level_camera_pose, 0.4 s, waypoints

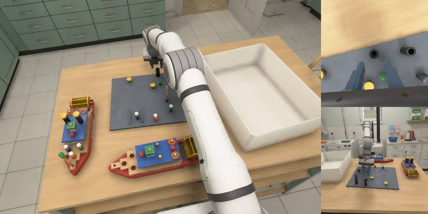R -50 692 801, 2 96 27, 100 0 -6, 36. Base. Camera 796, -4 79 61, 100 5 0
R488673450502596527600500494036 B500500500

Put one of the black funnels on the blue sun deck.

R488677456502596529600500494036
